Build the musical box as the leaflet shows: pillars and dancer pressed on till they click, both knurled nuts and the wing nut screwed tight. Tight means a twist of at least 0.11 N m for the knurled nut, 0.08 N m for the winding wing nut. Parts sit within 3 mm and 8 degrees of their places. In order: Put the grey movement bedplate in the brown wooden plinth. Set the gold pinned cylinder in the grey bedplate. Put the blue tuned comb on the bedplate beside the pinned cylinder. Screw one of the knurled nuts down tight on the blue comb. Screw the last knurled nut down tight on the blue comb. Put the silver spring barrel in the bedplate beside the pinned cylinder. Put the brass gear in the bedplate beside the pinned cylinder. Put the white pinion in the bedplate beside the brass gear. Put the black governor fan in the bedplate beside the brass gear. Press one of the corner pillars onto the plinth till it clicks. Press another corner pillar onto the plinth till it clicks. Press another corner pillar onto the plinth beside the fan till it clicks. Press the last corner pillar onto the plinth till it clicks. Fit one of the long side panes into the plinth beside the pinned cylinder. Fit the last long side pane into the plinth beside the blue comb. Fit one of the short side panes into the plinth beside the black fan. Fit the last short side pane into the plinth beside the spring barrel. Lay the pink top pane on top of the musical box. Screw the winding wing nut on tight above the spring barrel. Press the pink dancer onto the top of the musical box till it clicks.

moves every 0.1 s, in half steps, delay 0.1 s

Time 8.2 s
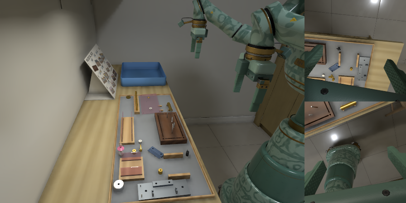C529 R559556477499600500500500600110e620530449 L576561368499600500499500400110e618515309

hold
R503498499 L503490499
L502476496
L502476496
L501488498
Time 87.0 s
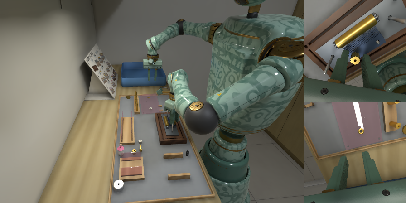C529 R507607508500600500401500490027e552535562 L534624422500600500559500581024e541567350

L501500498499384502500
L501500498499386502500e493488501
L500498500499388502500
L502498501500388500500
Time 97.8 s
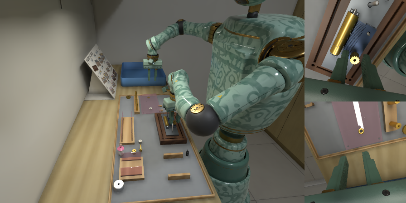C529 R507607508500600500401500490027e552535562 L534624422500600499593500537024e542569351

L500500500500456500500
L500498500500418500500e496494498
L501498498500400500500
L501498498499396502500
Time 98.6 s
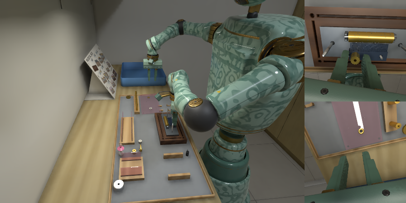C529 R507607508500600500401500490027e552535562 L534624422499600500499500600024e540565350

L502500501500396500500
L500500500499396502500
L501500498498396499500
L501498498500396500500e496490503
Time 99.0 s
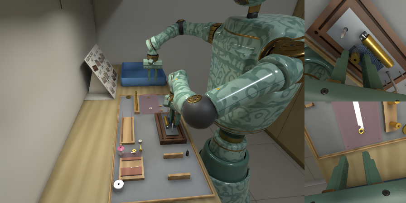C529 R507607508500600500401500490027e552535562 L534624422499600500429500570024e539563350

L500498500500396500500
L500498500500396500500
L500500500499396502500
L503500499499402502483e496492503
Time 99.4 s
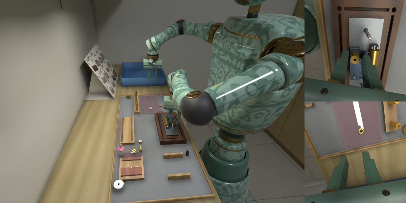C529 R507607508500600500401500490027e552535562 L534624422500600500400500499024e538560351

L503498499500438500500
hold
L500498500500496500500
L500498500500508500500
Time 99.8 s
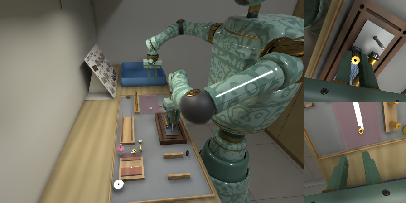C529 R507607508500600500401500490027e552535562 L534624422500600500407499463014e537559351

L500498500500546500500
L500498500500586500500
L500498500501604498500
L500498500501608498500e505516498
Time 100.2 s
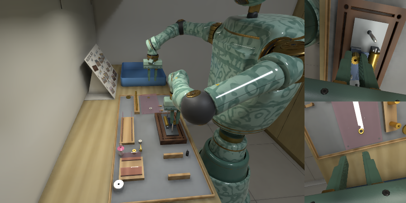C529 R507607508500600500401500490027e552535562 L534624422499600500400499505014e538559351

L500498500500606500500
L500498500500608500500
L502498501500608500500
L502498501501608498500e510516498
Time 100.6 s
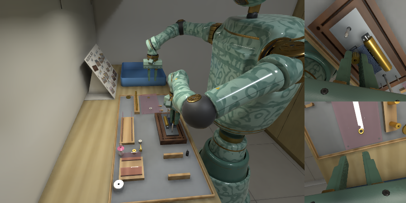C529 R507607508500600500401500490027e552535562 L534624422500600500435500576014e539562350

L502498501501608498500
L502498501501604498500
L502498501500582500500
L502498501502558501500
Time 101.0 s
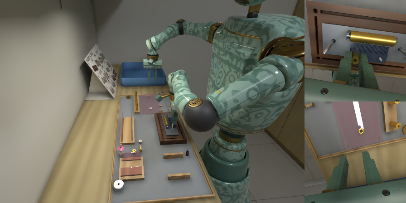C529 R507607508500600500401500490027e552535562 L534624422500600499506501600014e540565350

L502498501502550501500
L502498501501548498500
L502498501501546498500
L502498501500542500500
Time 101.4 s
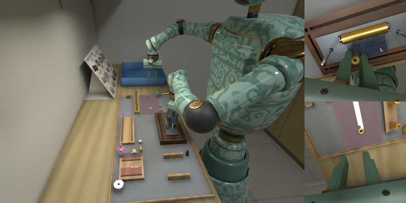C529 R507607508500600500401500490027e552535562 L534624422500600500542500591014e541566350

L502498501500528500500
hold
hold
L502498501500520500500e504510500
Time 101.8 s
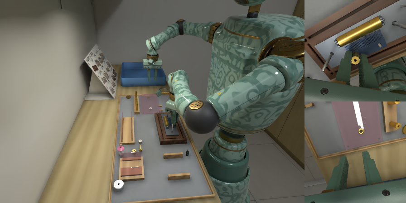C529 R507607508500600500401500490027e552535562 L534624422500600500556500583014e541567350

L502498501500536500500
L502498501500528500500
hold
hold
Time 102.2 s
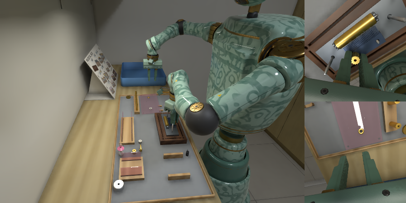C529 R507607508500600500401500490027e552535562 L534624422500600499569501572014e542568350

L502498501500502500510
hold
hold
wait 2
L500480500
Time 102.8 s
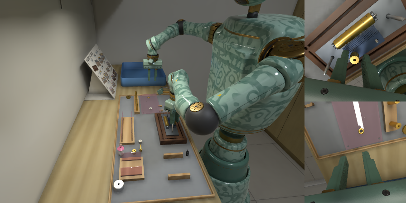C529 R507607508500600500401500490027e552535562 L534624422500600499570500571024e542568351

L499460497500496500500
L491444491500476500500
L483438485500454500500
L471454477500434500500
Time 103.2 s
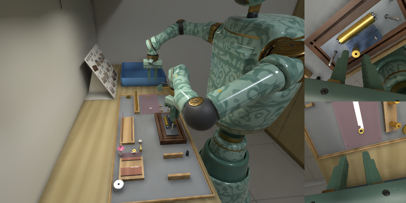C529 R507607508500600500401500490027e552535562 L533617421500600500565501576024e539562349

L462480468500422500504
L459494466500416500500
L459498466500414500500
L464498469500416500500e506486479
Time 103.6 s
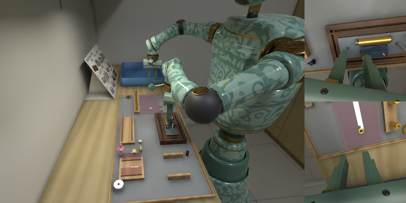C529 R507607508500600500401500490027e552535562 L526610415500600500514500599028e539553344

L466498470499416502500e505488480
L466500470497416501500
L468500471498414499500
L467498472500414500500
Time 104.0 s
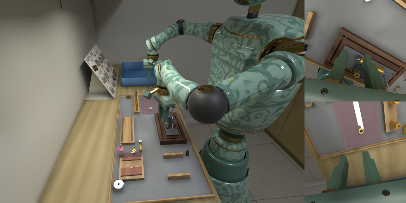C529 R507607508500600500401500490027e552535562 L518610408500600500453500588028e540550340

L469500473499416502500
L469500473499416502500
L469500473499416502500
L468498471499414502500
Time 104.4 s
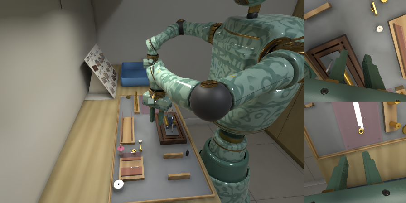C529 R507607508500600500401500490027e552535562 L511610402500600500409500542028e540546337

L468498471500414500500
L467498472500416500500
L467500472500416500500
L466500470499416502500
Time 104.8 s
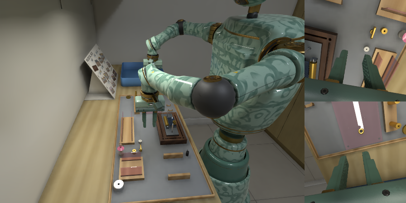C529 R507607508500600500401500490027e552535562 L503610396500600500402500478028e541543336

L464500469497416501500
L461500467498416499500
L461506467500416500500
L464528469499420502500
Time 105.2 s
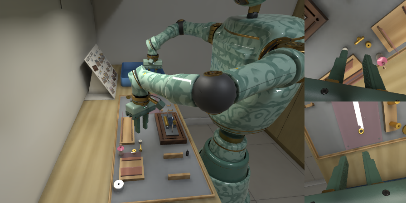C529 R507607508500600500401500490027e552535562 L495611389501600499435500424028e540540336

L472548475499432502500
L485562486499460502500
L497566496
L502554501
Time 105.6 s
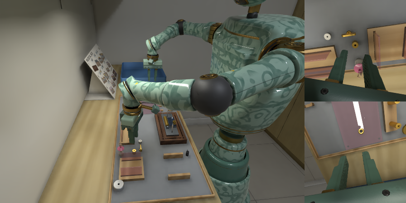C529 R507607508500600500401500490027e552535562 L489620384501600499477500403028e540544338

L502536501
L502518501
L502506501500500500500
hold
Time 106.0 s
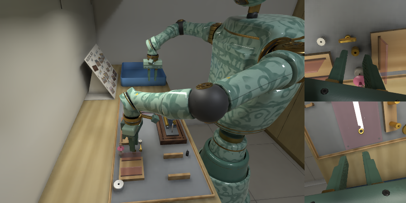C529 R507607508500600500401500490027e552535562 L489628384500600499477499403028e540549339

hold
L503514499
L503530499
L501532498
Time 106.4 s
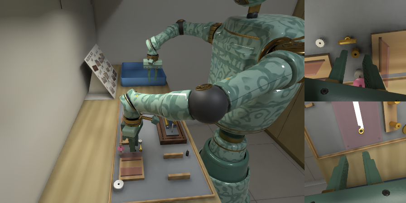C529 R507607508500600500401500490027e552535562 L489631384500600499478499403028e540550340

L500524500
L502512501
hold
hold
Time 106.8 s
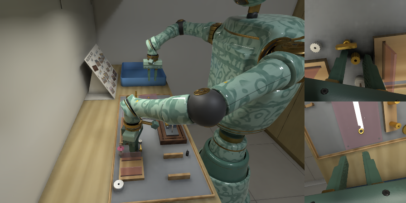C529 R507607508500600500401500490027e552535562 L489635384500600499478499403028e540553341

L501498498500500500479
hold
hold
hold
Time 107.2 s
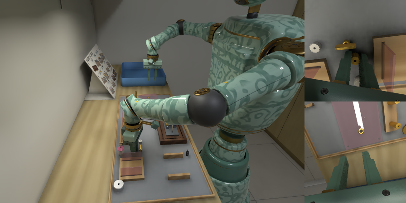C529 R507607508500600500401500490027e552535562 L489635384500600499478499403015e540553341

hold
L500500500
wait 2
L500478500
L500454500
L502428501
L505412507
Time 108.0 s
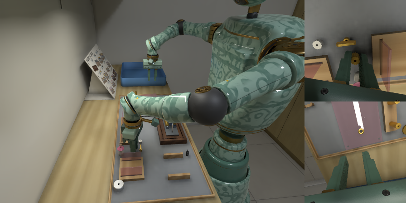C529 R507607508500600500401500490027e552535562 L489631384500600499478499403015e540551340

L526420529
L548444555
L565472572
L572490580
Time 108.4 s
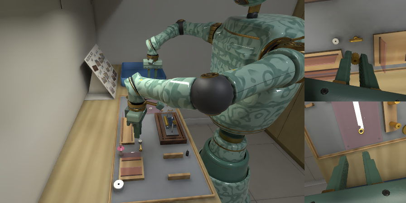C529 R507607508500600500401500490027e552535562 L495615390500600499478499403015e539541337

L574498584502502501500
L575500582
L575500582
L574498584
